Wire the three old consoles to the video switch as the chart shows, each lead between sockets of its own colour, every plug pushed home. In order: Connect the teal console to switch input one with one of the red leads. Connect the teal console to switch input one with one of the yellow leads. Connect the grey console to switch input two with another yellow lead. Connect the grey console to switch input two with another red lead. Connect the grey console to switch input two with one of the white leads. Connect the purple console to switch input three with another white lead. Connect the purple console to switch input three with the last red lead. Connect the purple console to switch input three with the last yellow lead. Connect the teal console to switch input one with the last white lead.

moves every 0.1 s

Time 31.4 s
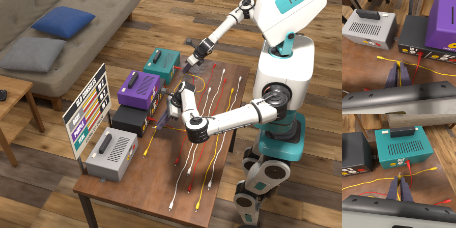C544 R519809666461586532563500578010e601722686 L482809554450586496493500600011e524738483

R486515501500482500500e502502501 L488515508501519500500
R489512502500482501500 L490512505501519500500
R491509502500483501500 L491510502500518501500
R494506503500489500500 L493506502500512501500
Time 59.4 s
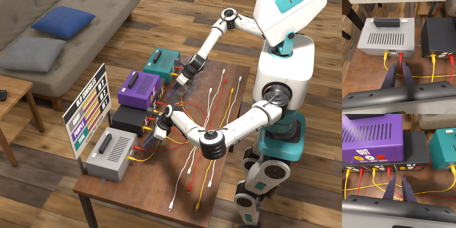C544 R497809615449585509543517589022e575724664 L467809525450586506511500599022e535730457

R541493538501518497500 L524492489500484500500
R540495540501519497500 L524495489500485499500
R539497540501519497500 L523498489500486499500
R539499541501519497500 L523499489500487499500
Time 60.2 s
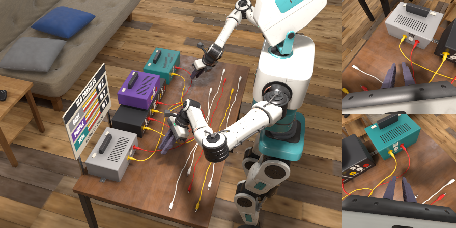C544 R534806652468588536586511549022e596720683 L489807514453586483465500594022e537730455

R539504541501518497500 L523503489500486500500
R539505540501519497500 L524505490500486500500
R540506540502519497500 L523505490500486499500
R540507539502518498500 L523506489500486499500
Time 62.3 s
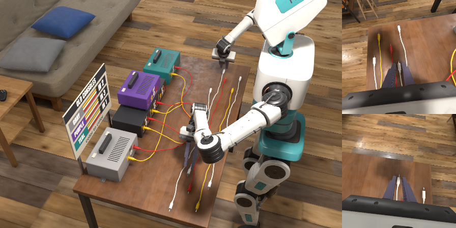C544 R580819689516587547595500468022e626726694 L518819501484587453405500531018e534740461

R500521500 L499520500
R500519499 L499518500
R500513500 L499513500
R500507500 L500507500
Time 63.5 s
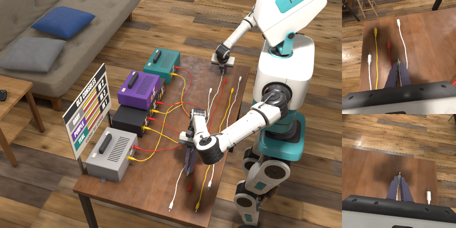C544 R580827689516587547595500469011e623729693 L518827501485587452405500530011e534743463

hold
hold
R497497500 L497496501500504500500
R492492498500498500500 L493491502500509500500
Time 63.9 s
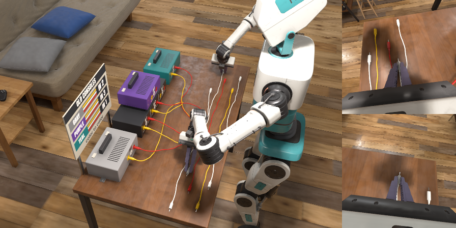C544 R580827689515587547595500469011e623729693 L518827501484587453405500533011e534743463

R484485492500493501500 L488485504500514500500
R477480484499488501500 L484481505500517500500
R471479475499485501500e481490496 L481479506500518501500
R466480466499484502500e473490494 L479480506500518501500
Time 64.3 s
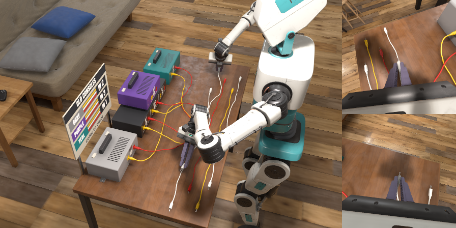C544 R572820684508587548598501481011e618726692 L512820503474587457414500551011e534738460

R465482461499483502500e470492490 L479482506499516500500
R465484459499482502500e468493488 L480484506499514500500
R466486458499482502500 L481486506500514500500
R466488457499483502500 L482488505500513500500
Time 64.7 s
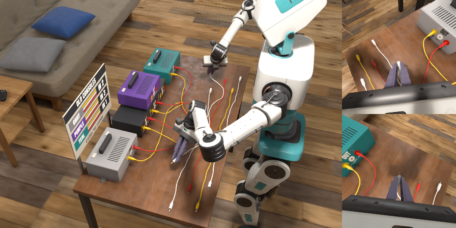C544 R556812667493588547600504508011e604723687 L503812506464586464429500570011e535734458

R467490456499482502500 L482490505500512501500
R466491455499482502500 L481490505500512501500
R466492455498482503500 L482491506500512500500
R466493455498482502500e474495480 L482493506500511500500
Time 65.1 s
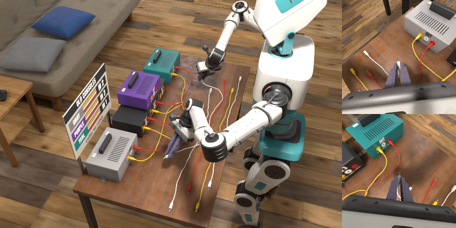C544 R539808645476588541593508537011e590722679 L494807509458586473446500584011e536731456

R466494456499482502500e473494476 L482494505500511500500
R466494455499482502500 L482495505501512500500
R465496455498482503500 L481496505501512501500
R465498455498482503500 L480497505500511501500
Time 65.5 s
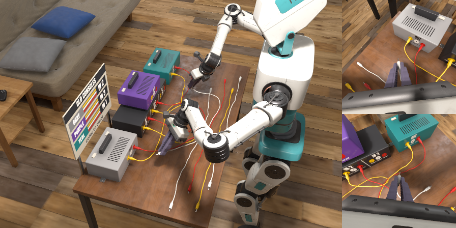C544 R526805628465588533581510558011e578720668 L487805511454586480459500591011e537730454

R464500456499482503500 L480499506500511500500
R463501457499482502500 L479501507500512500500
R462504458499482502500 L478505506500514501500
R462508461498482503500 L477508507500515501500e500499500
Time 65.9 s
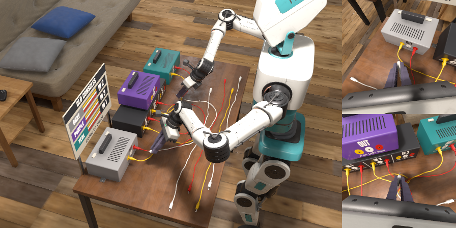C544 R507806607454587520559513579011e570722657 L477806514450586490479500598011e538729454

R465512469498483503500 L478512507500517500500e500499500
R469515478499485502500 L479515507500519500500
R475516488499487502500 L482516505500519500500
R481515496499489502500 L485514504501519500500
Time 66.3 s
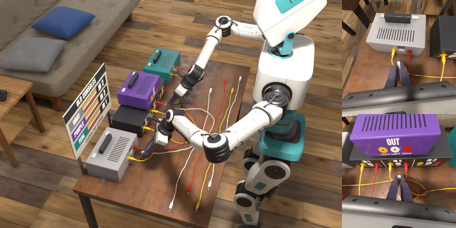C544 R494812596449586507539516591011e566727650 L467812517450586503507500600011e538730454

R487512501499492502500 L489511504501518501500
R491509503499495501500 L492509503500516501500
R494507502 L494507501500511500500
R496505502 L495504501500506500500
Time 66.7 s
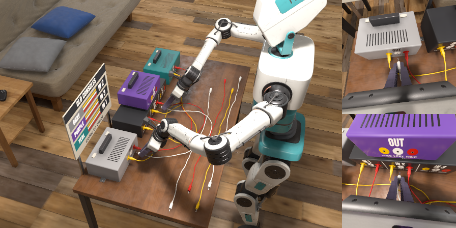C544 R489816597447585501531518594011e567730651 L463816518451586515530500596011e539731452

R498502501
hold
L500500500
hold
R499500500 L499500500
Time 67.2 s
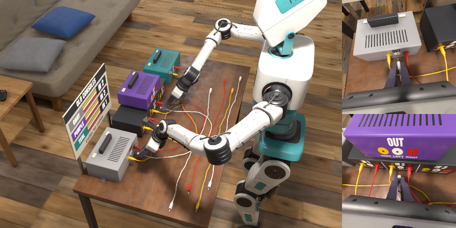C544 R489817597447585501531518593011e567731651 L462817518451586516531500595011e539731453

R493500502 L493501502
R487500504 L487502504
R487500504 L487501504
R490500503 L490500503
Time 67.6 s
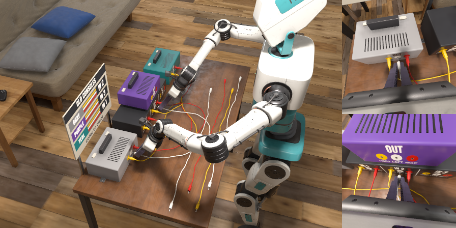C544 R484817598448585502531517593011e566731649 L458817520452586516531500595011e536732455

R492498503 L491498502
R491497503 L490497503
R486497505 L486497505
R484496506 L485497505
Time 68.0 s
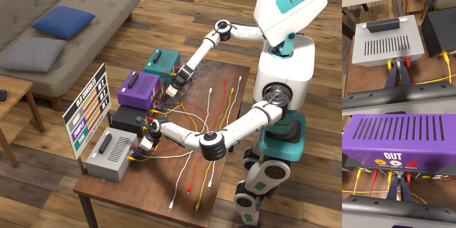C544 R482817599449586501531517593011e565731648 L456817520453587515531500595011e534732458

R486497505 L486496505
L489498504
R495498502 L496498502
R500499500 L500500500
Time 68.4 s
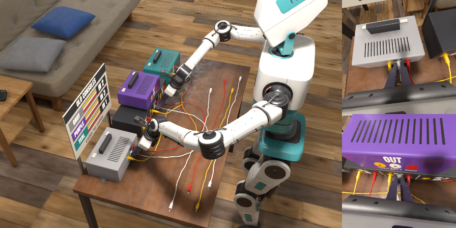C544 R481817599449586501531517593011e565732647 L455817521453587515531500595011e534732459

R501500500 L501500500
R501499500
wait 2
R501499500500500500511 L501500501500500500511
hold
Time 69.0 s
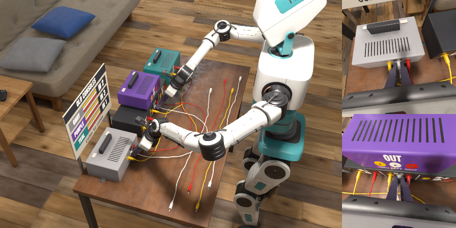C544 R481817599447585501531518593011e565732648 L455817521451586516531500595011e534732458

hold
hold
hold
L500500499
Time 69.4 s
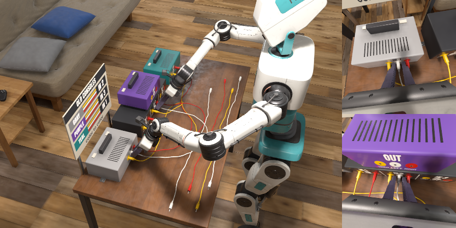C544 R481816599447585501531518593022e565731648 L455817521451586516531500595022e534732458

R502498500 L501497497
R506493499 L505492496500499500500
R513488501501503500500 L510488493500495500500
R519485506501509499500 L514486489500490500500
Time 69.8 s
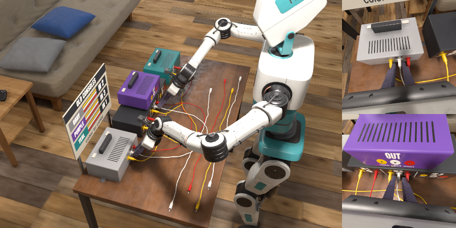C544 R485813600447585504534517592022e566729650 L458813518451586513526500597022e536731455

R525486511501514498500 L517486482500486500500
R530487516501516498500 L519486476500484499500
R533490522501517498500 L519489472500483499500e513492485
R534492525501518498500 L519493471500483500500
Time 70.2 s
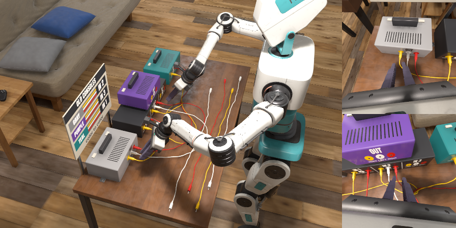C544 R498807607452586517556515581022e568724655 L466808508449586501502500600022e542728449

R534496526501519497500e506491510 L518496470500483500500
R533498526501518497500 L518498469500483499500
R533500527501518497500 L517499469500483499500
R534501528501518497500 L517501470500483499500
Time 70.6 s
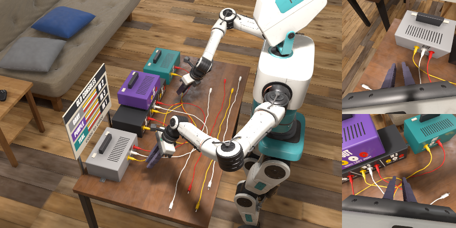C544 R513806619461587530576512563022e572722660 L474807494451586489476499597022e548727443

R533502528502518497500 L516502470500483500500
R532503528502518497500 L516502469499484500500
R533504527501519497500 L516503469500484499500
R533505527501519497500 L517504470500483499500
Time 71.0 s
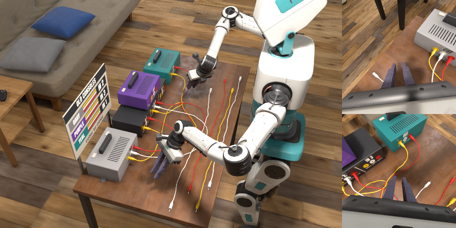C544 R528808631474588540591509540022e576722666 L481808480456587477452499588022e553728439

R533506527502518497500 L518506470500483500500
R533507526502517497500 L518508470500483500500
R533509524501518498500 L518508470500482499500
R532510523501518498500 L519509472499482499500
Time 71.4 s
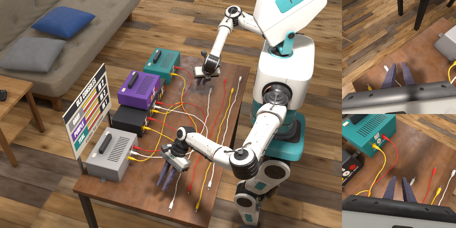C544 R543811642489588547599505514022e581724672 L489811467464587466431499572022e558728436

R529510519501517497500 L519510475499482500500
R525510514501517497500 L517510479500482500500
R521510509501517498500 L515510484500482499500
R516509505501516498500 L513509489500483499500
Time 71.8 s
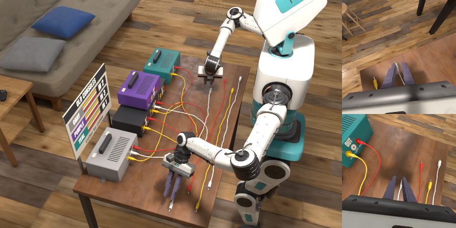C544 R553815647505587549599502488022e585728675 L496815459475587457414500551022e559729435

R511507502501515498500 L510507494500483500500
R506504500501513498500 L507505497500484500500
R503503500501509499500 L503503499500488500500
L501501499
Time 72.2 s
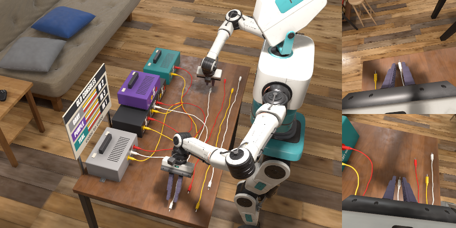C544 R556817647514586548596500472022e584731674 L499817457484587453405500532022e556730437

R500500499500501500500
hold
R500500500
R501504499 L499504500
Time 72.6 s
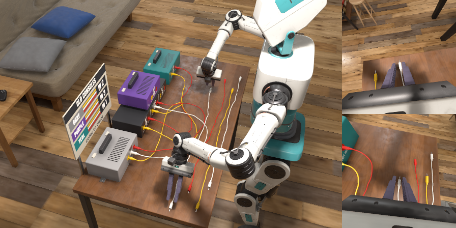C544 R556817647515587548596500471022e583731673 L499818457484587453405500532022e556730437

R502510496500499500500e496502496 L498510499500499499500
R501516494500498500500 L497516498e492501505
R500520495 L497520498500499500500
R501519497500499500500 L498517499
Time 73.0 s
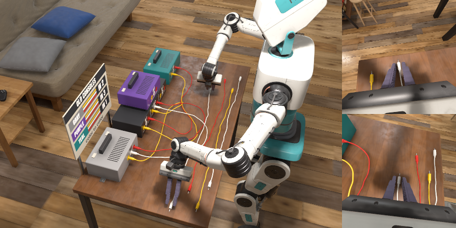C544 R556825645514586548596499473022e581733671 L498825456485587452405500530022e553731439

R501513499 L501513500
R500507500 L500507500500500500500
L500503500
hold
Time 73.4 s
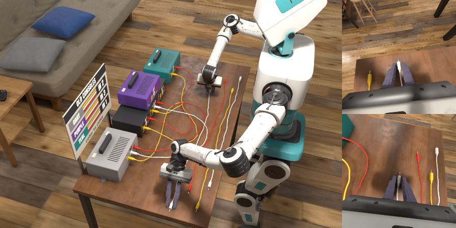C544 R556827645514586549596500473021e581736670 L498827456485587452405500530022e552732440

R500501500499499500478 L500500500500500500478
hold
R500501500500500500500
hold
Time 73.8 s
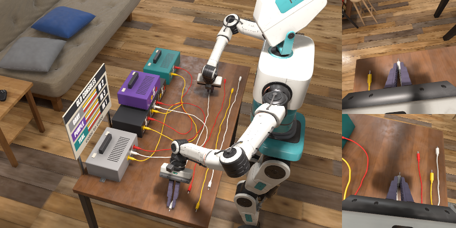C544 R556827645513587548596500474011e581735671 L498827456485587452405500530011e552732440

hold
hold
R499497500499497501500 L498495502500501500500
R495492500499492501500 L495487506501502500500
R489484500499488502500 L493477517502507501500
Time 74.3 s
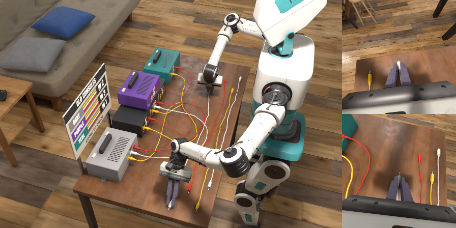C544 R555826645510587548598501479011e582734671 L497825458484587453405500532011e552731440

R485480498499485503500 L493471528502512501500
R483480496499485503500 L495469538502515501500
R482482494499486502500 L496471545502516501500
R482484493499487502500 L498475548502516501500
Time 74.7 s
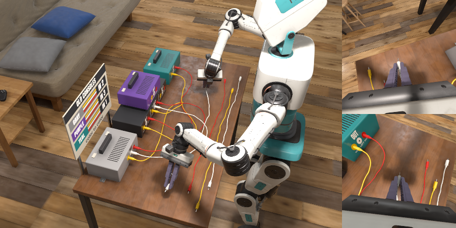C544 R548817643496588547600504501011e582728673 L495812473473588460414497551011e552729440

R482485492499487502500 L499478550503515501500
R483487492499488502500 L500480551503515501500e483493513
R483489491499489502500 L500481551503516502500
R483490491499489502500 L501482552503516502500
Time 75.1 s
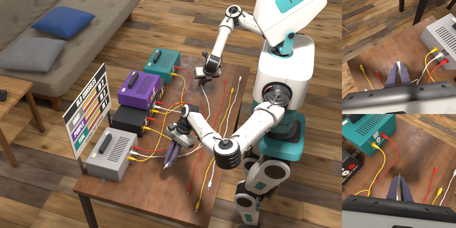C544 R541812640486588545598507518011e582724672 L495803493464588470427493568011e545727446

R483490491499489502500 L502483553503516501500
R483492491499489502500 L502484553503516501500
R483493491499489502500 L502485554503516501500
R483493491499489502500 L502487554503516501500
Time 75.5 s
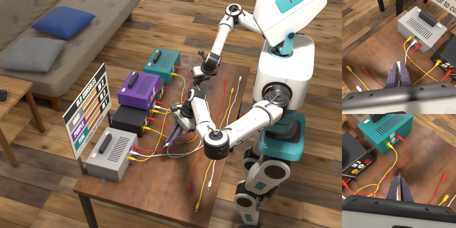C544 R533808636475588540593510536011e582721672 L496795519456589485448489585011e536725456

R483494490498489502500e500498499 L501487554503516502500e481492527
R483495490498490502500e499496498 L501488554503517502500
R483496491499490502500 L502488555503517501500
R482497491499489502500 L501489555503516501500
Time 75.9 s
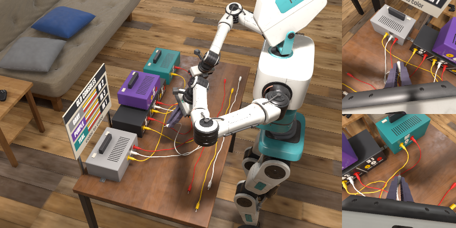C544 R525805632467588533586514550011e581720671 L497790543452588500471484594011e528723469

R481497491499489502500 L500490556503516502500
R481499491499489502500 L500492556503517502500
R480501491499489503500 L500494556504517502500
R479504492498488503500 L498496555504516501500
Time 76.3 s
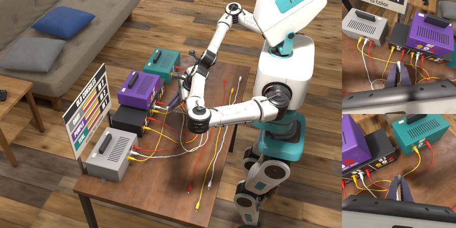C544 R516805628459587526575517563011e581720671 L497786568452586516496480598011e523722483

R477507493498486502500 L496498555503516501500e493499531
R476511495498485503500 L492502551503516502500
R477515497498483503500 L490508544504515502500
R480517500499482503500 L488512531503513501500
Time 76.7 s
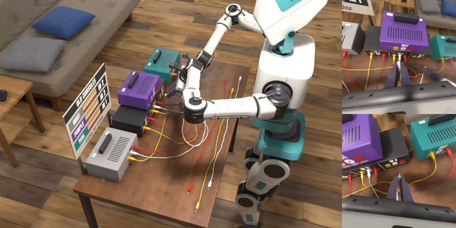C544 R506810626451586513558521579011e581722672 L495787590456585530519476595011e521723495

R483516502498482504500 L487512518503511501500
R487513503498483504500 L489511509502507501500
R491510503499484503500 L491509504501503501500
R493506502499489502500 L493507502
